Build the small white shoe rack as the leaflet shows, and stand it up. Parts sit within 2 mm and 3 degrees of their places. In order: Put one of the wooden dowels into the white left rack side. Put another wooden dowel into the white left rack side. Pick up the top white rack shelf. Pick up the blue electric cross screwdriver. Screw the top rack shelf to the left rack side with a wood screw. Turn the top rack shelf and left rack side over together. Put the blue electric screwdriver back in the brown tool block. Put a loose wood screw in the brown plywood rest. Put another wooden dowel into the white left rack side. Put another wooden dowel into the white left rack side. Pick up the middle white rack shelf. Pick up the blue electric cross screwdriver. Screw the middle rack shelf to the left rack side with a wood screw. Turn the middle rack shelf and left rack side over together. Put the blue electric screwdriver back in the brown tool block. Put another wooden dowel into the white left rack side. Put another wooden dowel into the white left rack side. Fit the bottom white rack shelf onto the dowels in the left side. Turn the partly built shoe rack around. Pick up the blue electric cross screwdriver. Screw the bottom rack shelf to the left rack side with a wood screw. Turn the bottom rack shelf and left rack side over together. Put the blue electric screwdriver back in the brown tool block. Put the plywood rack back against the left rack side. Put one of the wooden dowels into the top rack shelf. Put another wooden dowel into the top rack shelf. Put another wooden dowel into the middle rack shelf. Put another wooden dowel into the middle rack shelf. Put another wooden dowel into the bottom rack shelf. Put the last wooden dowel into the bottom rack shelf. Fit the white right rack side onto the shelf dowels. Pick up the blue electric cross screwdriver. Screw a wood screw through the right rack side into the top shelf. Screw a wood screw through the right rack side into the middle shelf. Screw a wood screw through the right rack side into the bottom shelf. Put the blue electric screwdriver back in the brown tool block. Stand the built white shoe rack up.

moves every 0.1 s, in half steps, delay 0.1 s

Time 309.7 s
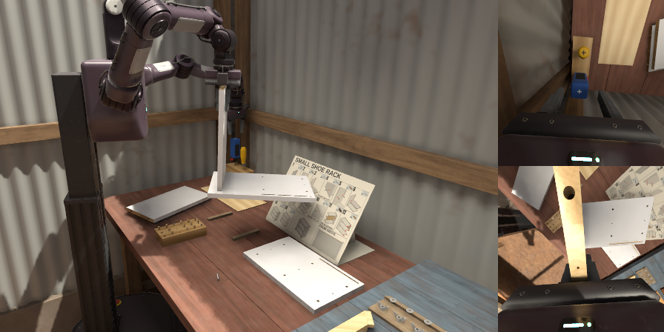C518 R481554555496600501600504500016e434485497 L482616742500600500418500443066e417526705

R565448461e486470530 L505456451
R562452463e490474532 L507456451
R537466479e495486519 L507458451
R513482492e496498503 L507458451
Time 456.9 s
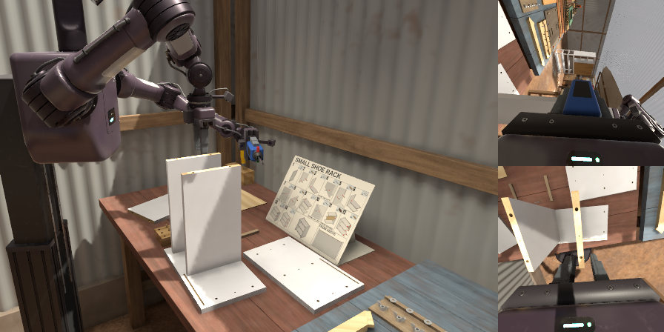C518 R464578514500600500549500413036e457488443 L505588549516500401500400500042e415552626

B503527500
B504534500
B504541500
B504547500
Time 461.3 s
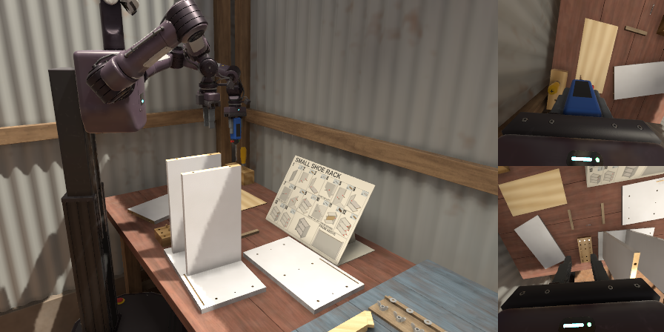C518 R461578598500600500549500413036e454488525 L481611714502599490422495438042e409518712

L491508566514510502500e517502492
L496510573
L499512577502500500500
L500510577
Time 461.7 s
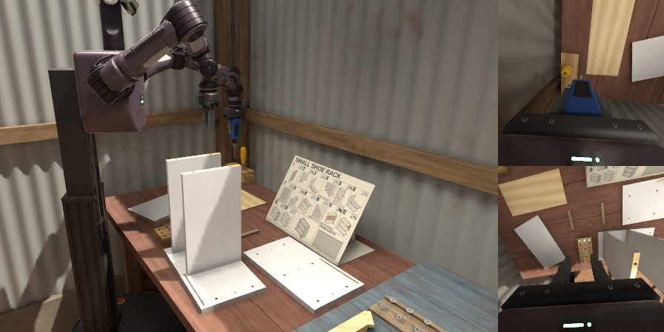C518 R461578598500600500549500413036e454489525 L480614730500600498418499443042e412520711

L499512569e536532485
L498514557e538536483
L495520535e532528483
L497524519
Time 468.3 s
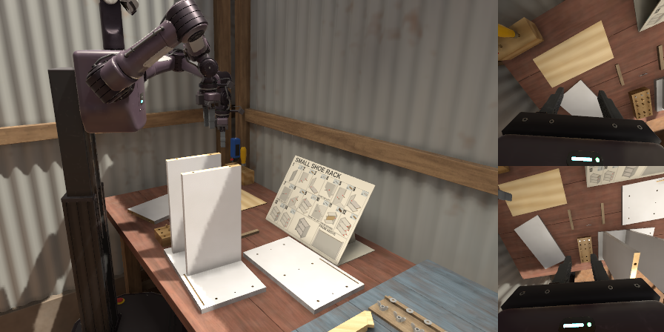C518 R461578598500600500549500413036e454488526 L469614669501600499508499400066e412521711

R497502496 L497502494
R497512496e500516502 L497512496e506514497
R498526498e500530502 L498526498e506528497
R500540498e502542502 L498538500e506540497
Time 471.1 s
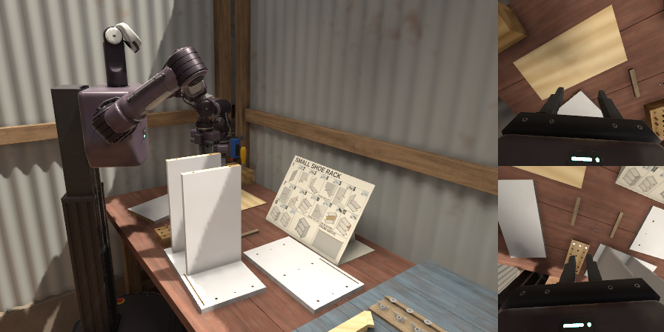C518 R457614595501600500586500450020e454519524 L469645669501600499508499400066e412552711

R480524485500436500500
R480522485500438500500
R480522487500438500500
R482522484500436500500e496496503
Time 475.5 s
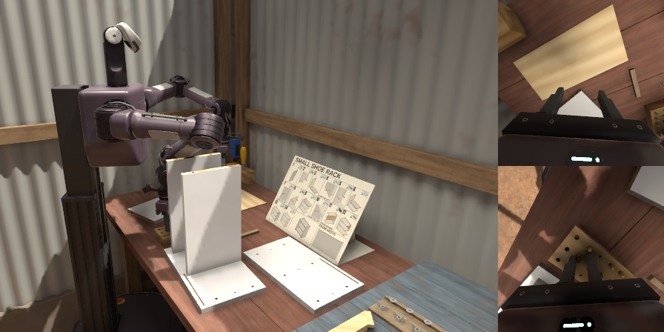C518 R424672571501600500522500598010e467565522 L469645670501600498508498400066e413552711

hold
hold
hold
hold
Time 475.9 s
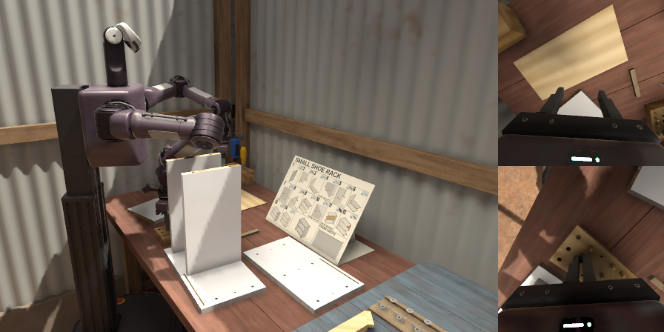C518 R424672571501600500522500598006e467565522 L469645670501600498508498400066e413552711

hold
R495502493
hold
hold
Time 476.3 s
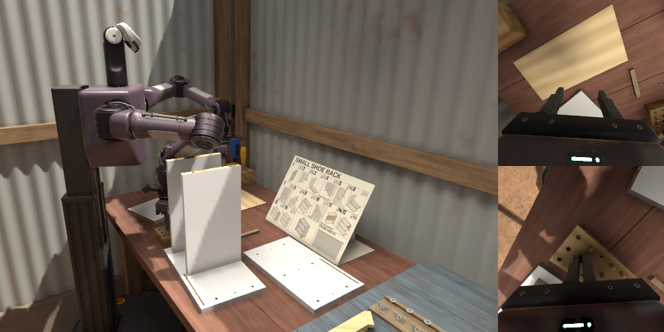C518 R424672571501600500522500598006e467565522 L469645669501600498508498400066e413552711

hold
hold
R495480493
R499458494
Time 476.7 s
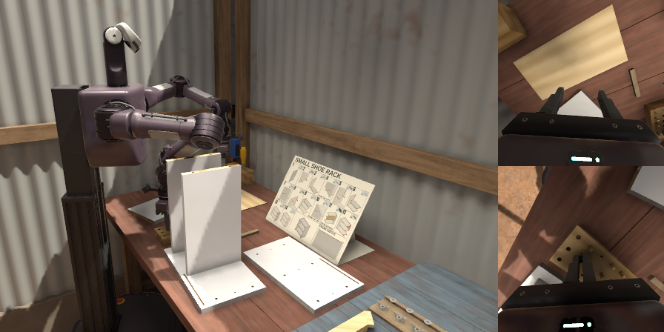C518 R424671571500600500522500598006e467565522 L469645669501600498508498400066e413552711

R515448506
R531448522
R556442537 L496500503500498500500
R577436546e491440491
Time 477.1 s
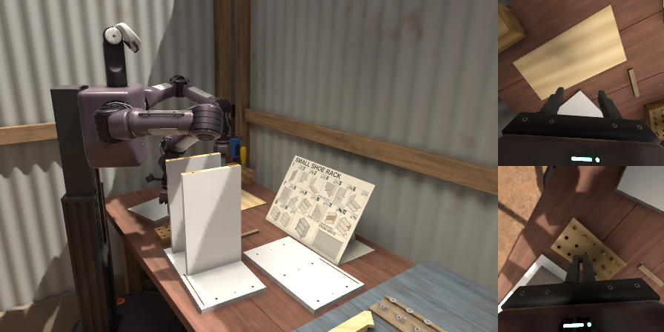C518 R429660573500600500522500598006e467557521 L469645669501600499508499400066e412552711

R588430550e489440495
R592426552e490448501
R590424552e491454507
R590426552e491458521
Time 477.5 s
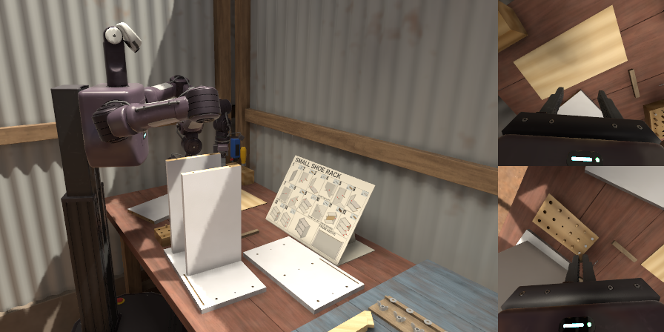C518 R449644585500600500522500598006e465545520 L469645669501600499509499400066e412552711

R590426554 L498500498
R590424554e487452540
R590424552e483444551
R583430547e485456553
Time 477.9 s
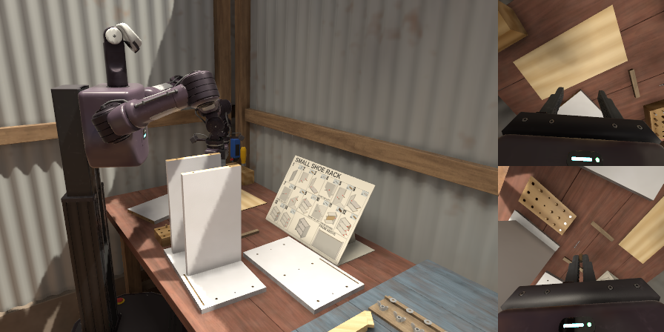C518 R469627597500600500522500598006e462534526 L469645669501600499509499400066e412552711

R550458527e493480535
R515486508
hold
hold
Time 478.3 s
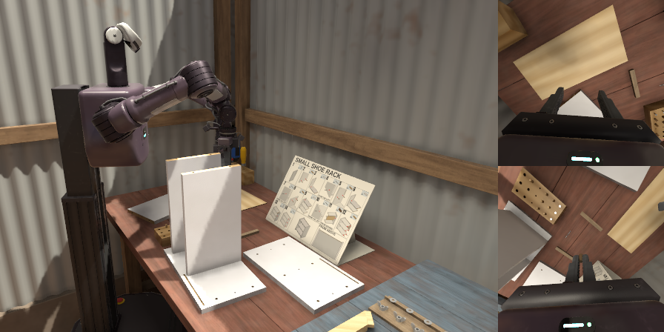C518 R478620602500600500522500598006e460528533 L469645669501600499509499400066e412552711

hold
hold
R498502498
hold
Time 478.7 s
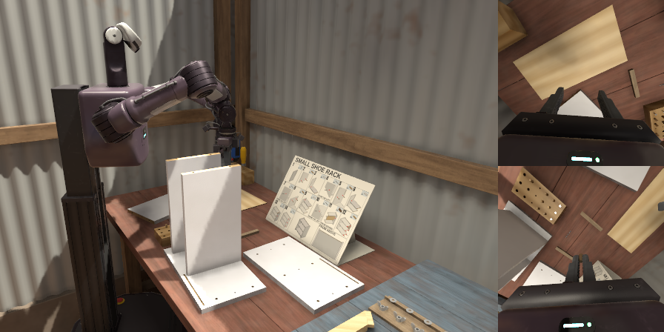C518 R478620602500600500522500598006e460528533 L469645669501600499509499400066e412552711

hold
hold
R500504498 L498502498
R500516498e501518504 L498514498e506518497
R498532498e501534504 L498530498e506536497
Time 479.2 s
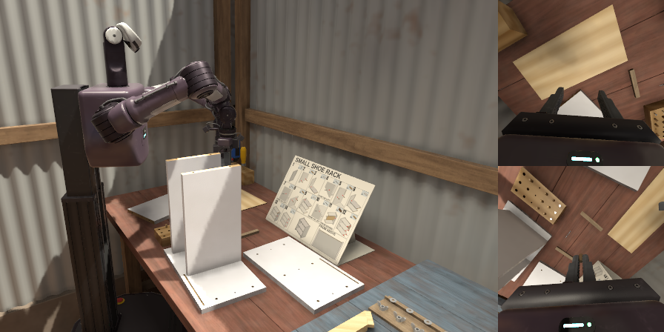C518 R478621602500600500522500598006e460529533 L469646669501600499509499400066e412552711

R498544498e503544504 L500544498e506544497
R498546498e503544504 L500546498e506542497
R497544496e503544504 L498542498e506542497
R497540496e503542504 L498538498e506540497
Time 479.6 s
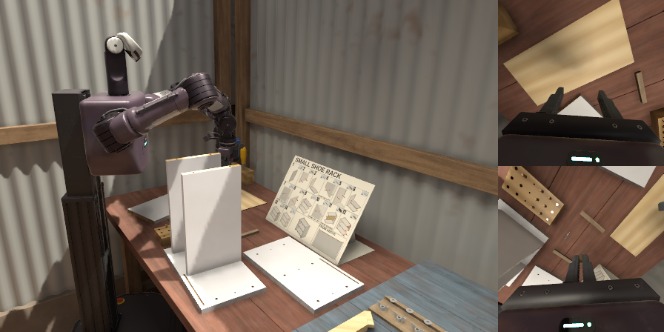C518 R478631602500600500522500598006e461537533 L469655669500600499509499400066e413560711

R498534498e501540504 L498536498e506538497
R498536498e501540504 L498536498e504538497
R498536498e501540504 L498536498e504540497
R498530498e498536502 L498528498e504536497
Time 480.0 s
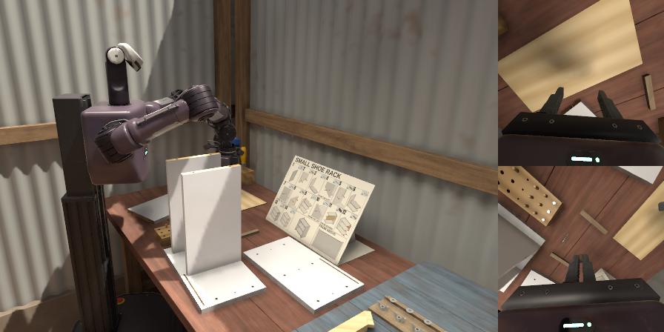C518 R478640602500600500522500598006e461548533 L469665669501600499509499400066e413571711

R498516498e498526502 L498514498e502526498
R497502496
hold
hold
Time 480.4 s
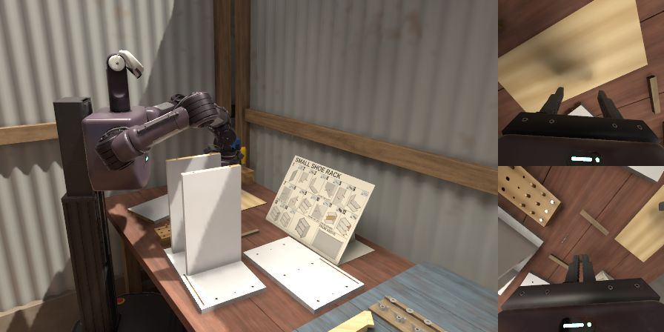C518 R478642602500600500522500598006e460550533 L469667669501600499509499400066e412574711

hold
R521500463
R542500426
R554498398
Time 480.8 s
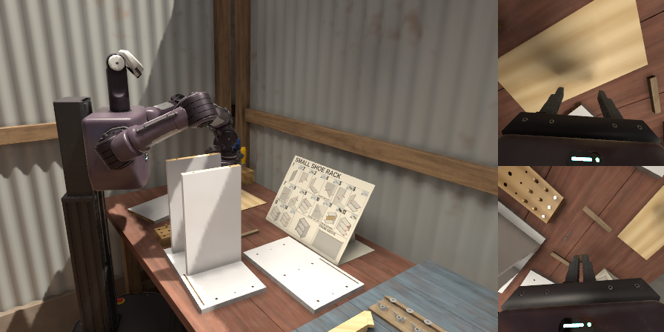C518 R481642597500600500522500598006e460550531 L469667669501600499509499400066e412574711

R559498387
R563498384e482500432
R563500386e480498442
R563498386e481500450
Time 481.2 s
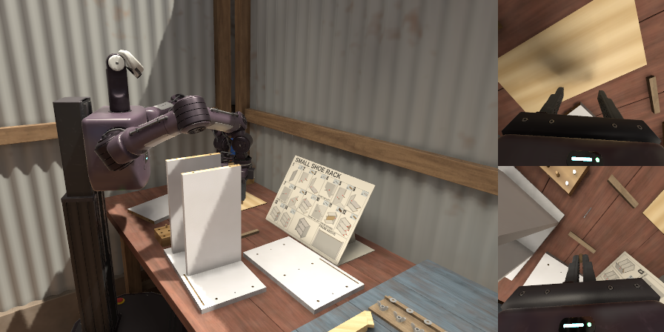C518 R497642570500600500522500598006e456551510 L469667669501600499509499400066e412574711

R563498386
R563498386
R563500384500502498500
R563498384500512498500
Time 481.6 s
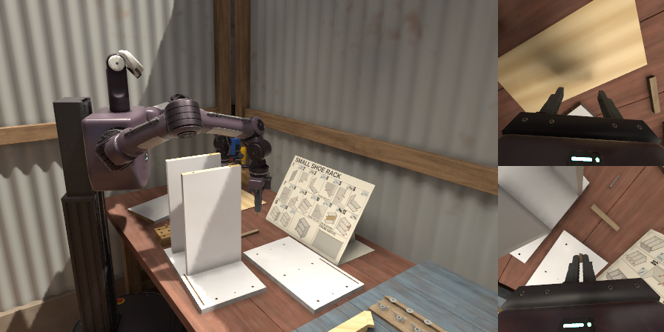C518 R511642545500600501522499597006e453552501 L469667669501600499509499400066e412574711

R559498385500526500500
R548498382498536500500e501510494
R532498381498540498500
R496496381500542498500
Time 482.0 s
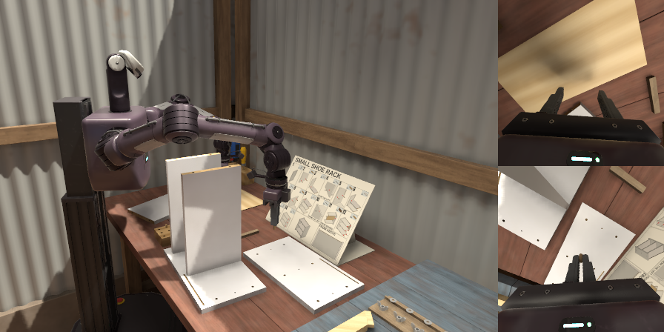C518 R521642522500600500542500591006e452554499 L469667669501600499509499400066e412574711

R458500383500544500500
R429512395498544500500
R416526415498544500500
R431552441500540500500
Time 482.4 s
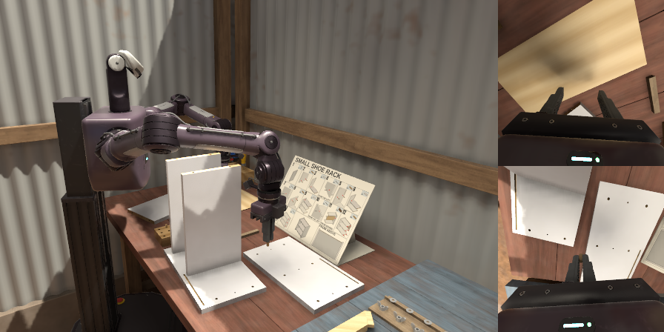C518 R509645496501600500572500569006e438559479 L469667669501600499509499400066e412574711

R455572464500534500500
R477574483498528500500e496542482
R491562495498520500500e507542493
R496546501500512500500 L498500502
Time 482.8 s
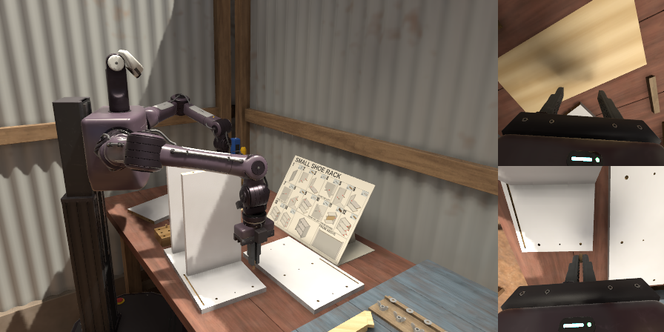C518 R503660491500600499585500552006e435569473 L469667669500600499509499400066e412574711

R498534500
R498524500500502498500
R496520501
R498512502
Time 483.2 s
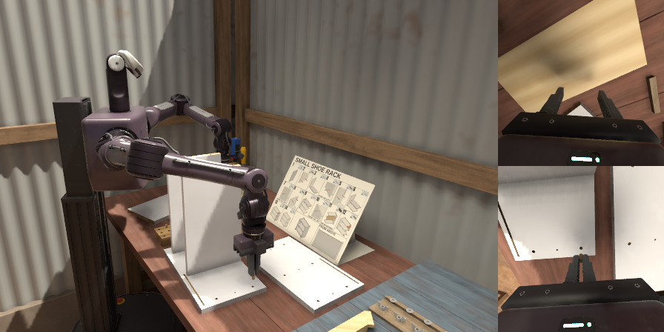C518 R503666491500600499587500549006e435571473 L469667669501600499509499400066e412574711

hold
hold
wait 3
R498496502
hold
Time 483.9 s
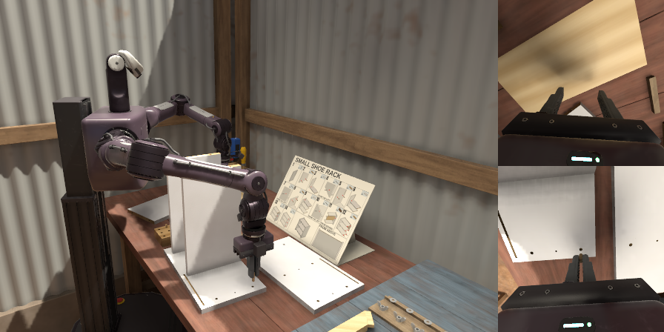C518 R503667491501600499587500549006e435572473 L469667669501600499509499400066e412574711

hold
hold
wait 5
R496508503
R495518505
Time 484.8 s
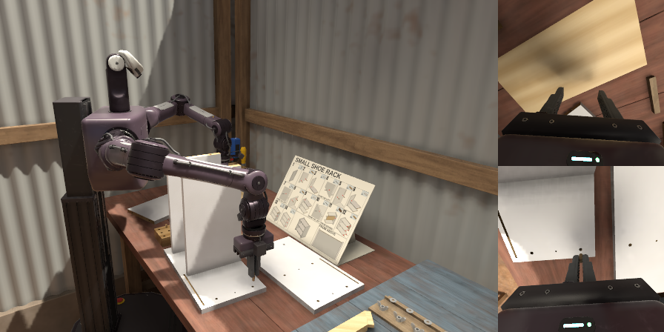C518 R503667491501600499587500549006e435572473 L469667669501600499509499400066e412574711

R497522505e508516503
R498518502e508518503
R496516499e506512503
R498514500e506512503
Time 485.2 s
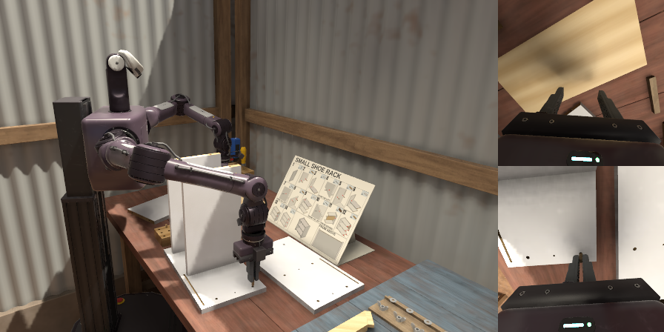C518 R503672492500600499587500549006e436575473 L469667669501600499509499400066e412574711

R498508500
hold
R498500500
hold
R498502500
R498508500
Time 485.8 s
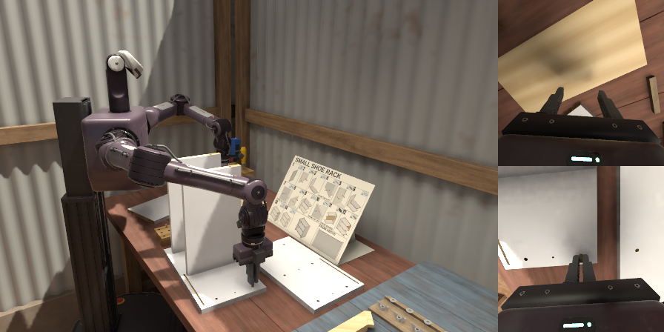C518 R503674492501600499587500549006e436576473 L469667669501600499509499400066e412574711

R498514500
R498520500
R498522500
R498520500
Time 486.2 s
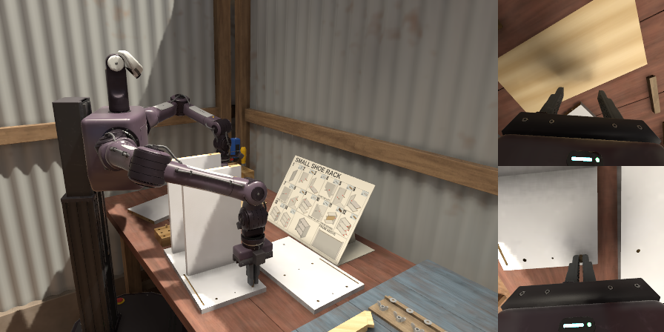C518 R503675492501600499587500549006e437577473 L468667669501600499509499400066e412574711

hold
hold
R498508500
R498500500502500500514
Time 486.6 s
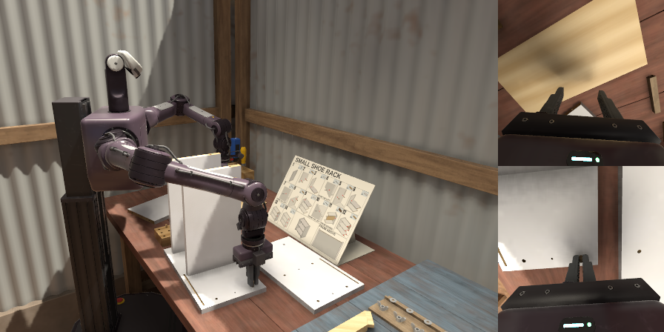C518 R503675492501600499587500549006e437577473 L468667669501600499509499400066e412574711

R498498500
hold
R498498500500500500500
R496492501
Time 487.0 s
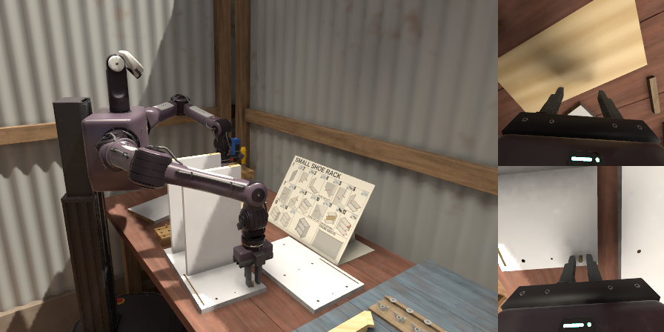C518 R503676492500600500587500549020e437577473 L469667669501600499509499400066e412574711

R498468502
R498446502
R496460501
R496486501
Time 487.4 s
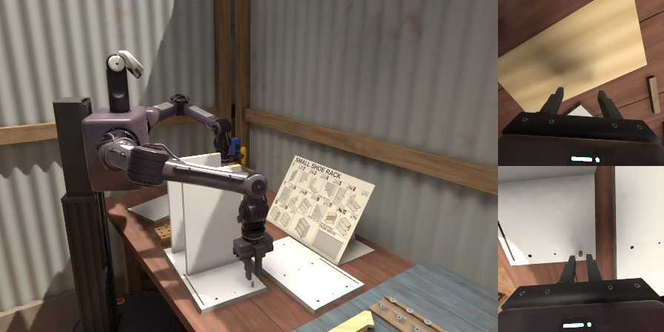C518 R503668492501600500587500549020e435575472 L469667669501600499509499400066e412574711

R498498500
hold
B499500500
B492498496
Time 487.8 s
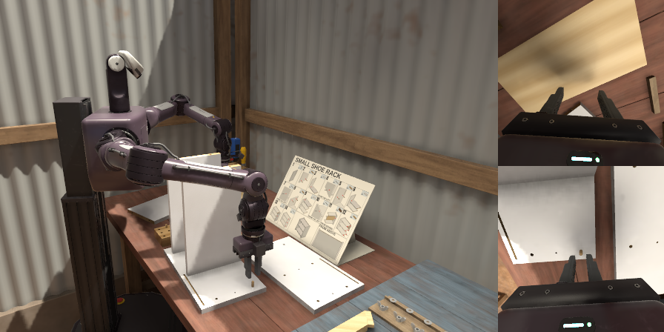C518 R503668492500600500587500549020e435575472 L469667669501600499509499400066e412574711

B480495490
B466492484
B454490479
B446489474
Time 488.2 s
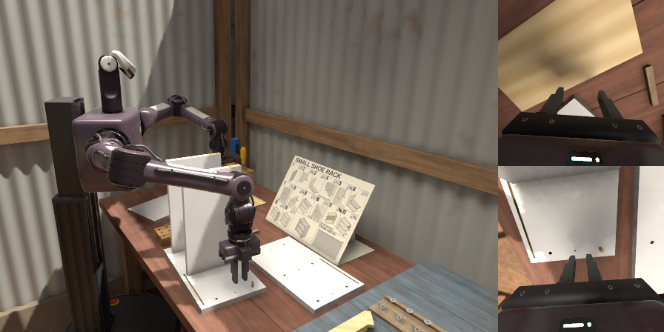C518 R489668484500600499589500546020e424575467 L462667662500600499505499400066e407574707

B443489473
B444489474
B450489476
B459491480
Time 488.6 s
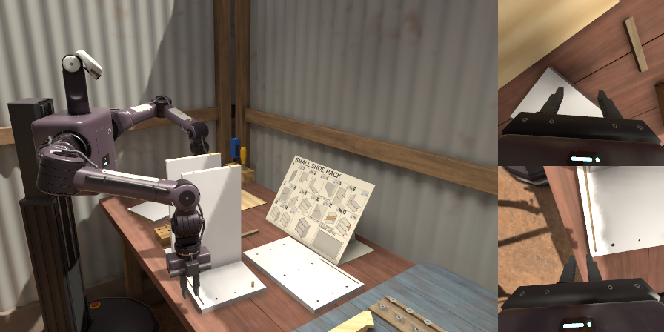C518 R456668466501600500592500539020e391575455 L443667645501600499497499400066e393574696

B471494486
B485497492
hold
hold
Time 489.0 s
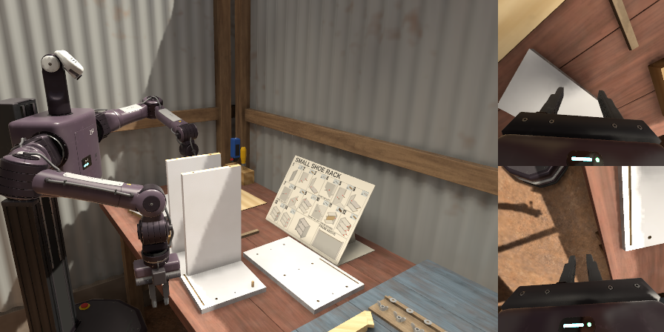C518 R441668459501600500594500535020e372575450 L435667639501600499493499400066e386574689

hold
hold
hold
hold
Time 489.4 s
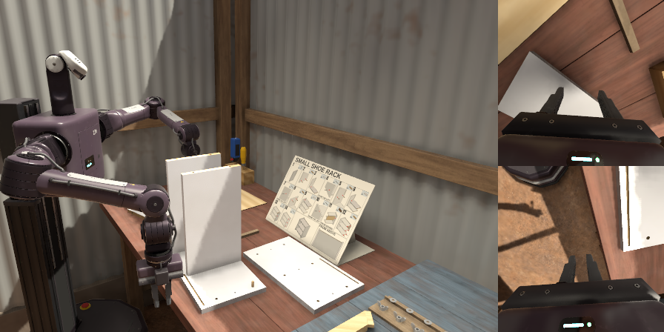C518 R442668459500600500593500536020e372575450 L436667639500600499494499400066e386574690

hold
hold
hold
R498490500
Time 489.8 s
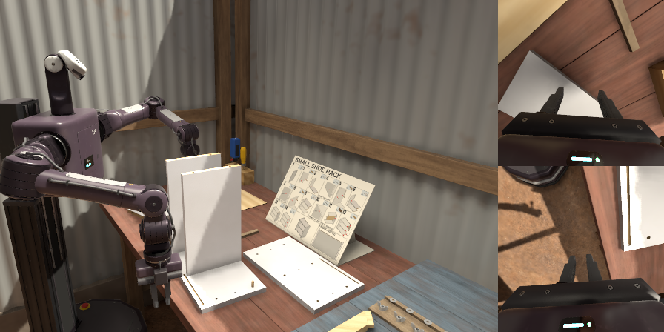C518 R442668459500600500593500536020e372575450 L435667639500600499494499400066e386574690

R496454501
R496414503498496498500
R495396509e490468501
R492394515500496500500e495444511
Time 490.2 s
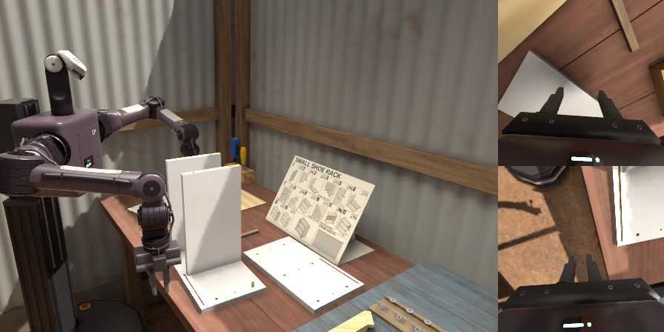C518 R441653460501600499593499537020e369571449 L435667639500600499494499400066e386574690

R481402537e490426516
R461416570500496502500e480428515
R445444596500496502500e479448511
R435474614500496502500e487472506
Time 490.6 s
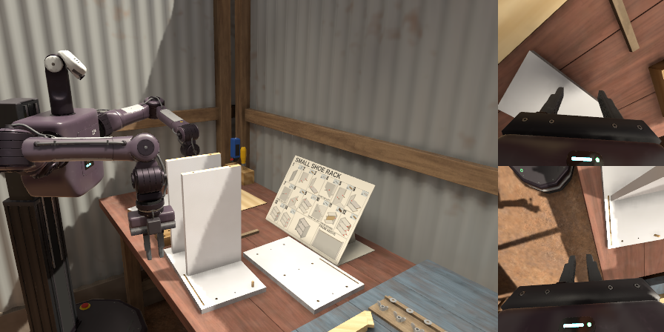C518 R436636470501600499592499540020e365560451 L435667639500600499494499400066e386574690

R432492620500496502500e497486505
R434500622500496502500e509488509
R434500622502496502500e518480516
R432500624502496502500e527472522
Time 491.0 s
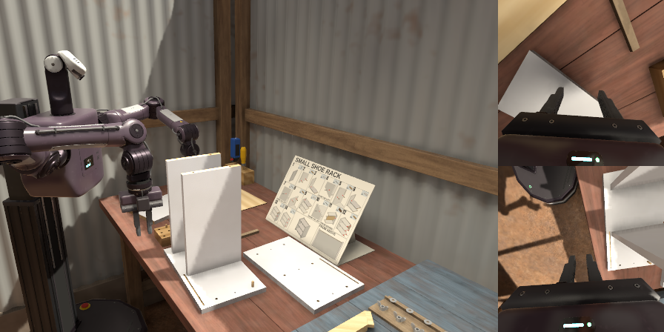C518 R420634499501600499590500543020e364554453 L435667639500600499494499400066e386574690

R432500624502496500500e537466533
R432502624502496500500e546462544
R434500624502496502500e556460557
R435500626502494502500e562458570
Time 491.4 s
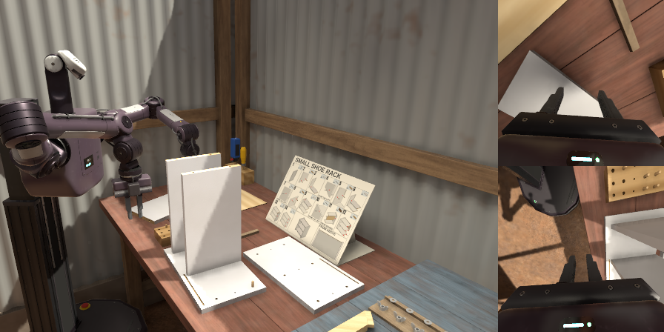C518 R406634526501600498589500545020e373545462 L435667639500600499494499400066e386574690

R449500628e569458589
R470500633504496501500e575464607
R504500633505494503500e575478617
R544502625e567492618
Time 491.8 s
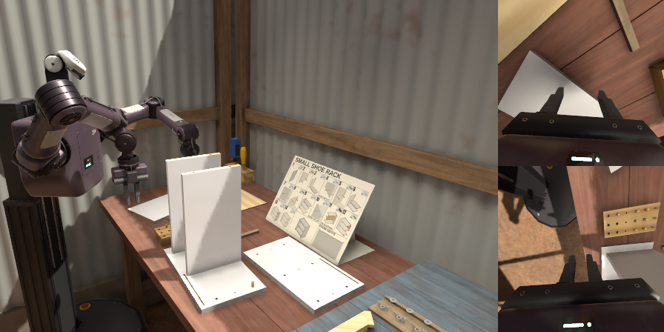C518 R401634553501600498588500548020e388537485 L435667639500600499494499400066e386574690

R570514613504496501500e560506613
R580532600504494499500e555522605
R569560577e551538588
R545586548504496499500e547552564
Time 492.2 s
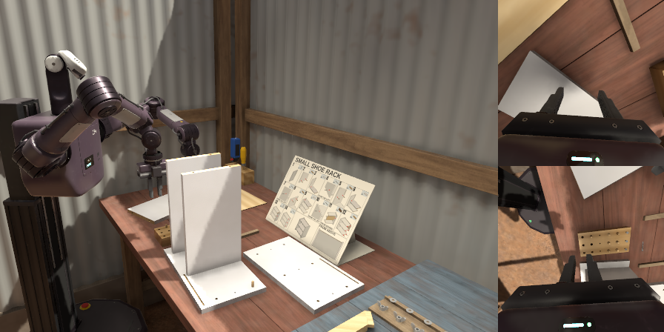C518 R417641574500600498586501551020e400540508 L435667640500600499494499400066e386575690

R522590525504496499500e540554543
R506580511e532546526
R499562504
R496548503502498500500
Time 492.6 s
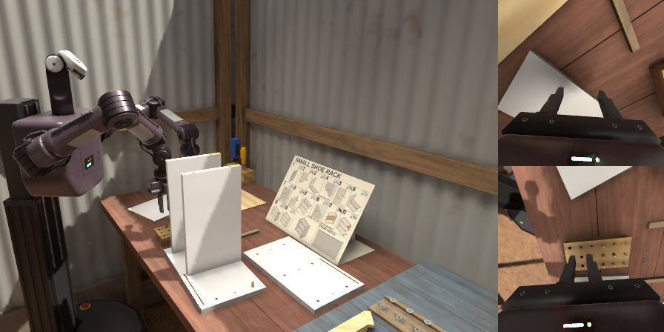C518 R420659577500600499585500552020e406549515 L435667639500600499494499400066e386574690

R498536500
R498528500
R498520498
R498510498
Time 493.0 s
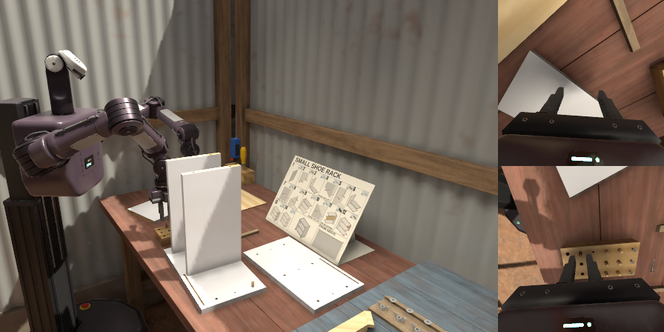C518 R420665577500600500585501553020e409553516 L435667639500600499494499400066e386574690

hold
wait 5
R497500496
hold
hold
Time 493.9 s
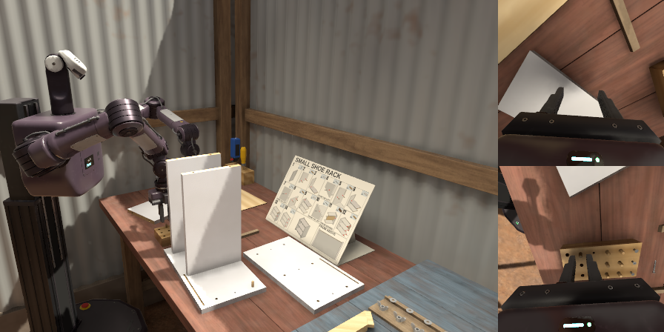C518 R419666577500600500585500553020e409554516 L435667639500600499494499400066e386574690

hold
R497512496
R497526494
R497530496
R499522496
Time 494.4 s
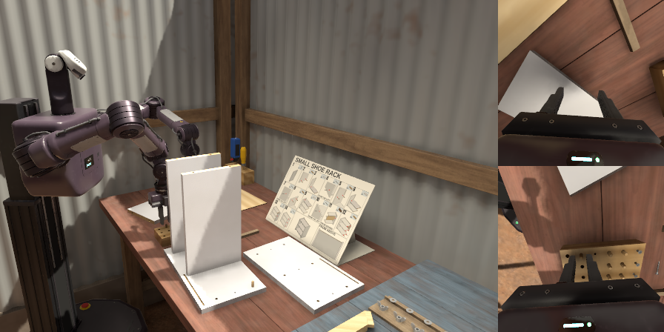C518 R419670576500600500585500553020e410557516 L435667639500600499494499400066e386574690

R497512496
hold
hold
R498498498500500498480
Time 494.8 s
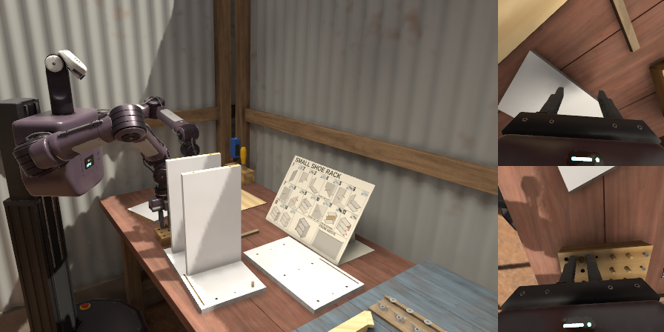C518 R419672576500600500585500553020e410558517 L435667639500600499494499400066e386574690

hold
hold
hold
hold
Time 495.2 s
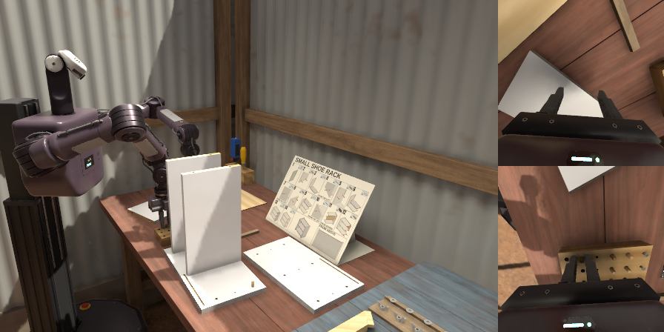C518 R419672576500600500585500553007e410558517 L435667639500600499494499400066e386574690

hold
hold
hold
R498476498 L502484498
